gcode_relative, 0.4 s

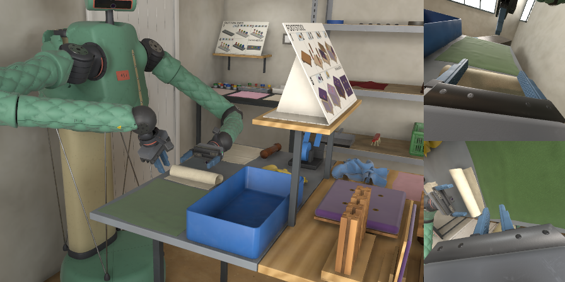R 573 -358 911, 2 50 -87, -3 -87 -50, 22. L 581 -154 865, -4 -99 -14, -100 4 0, 110. Base. Camera 1311 -1423 1385, -44 85 -28, 88 47 2

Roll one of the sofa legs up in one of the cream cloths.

T2 G91 G1 X-1.1 Y-7.4 Z-7.4
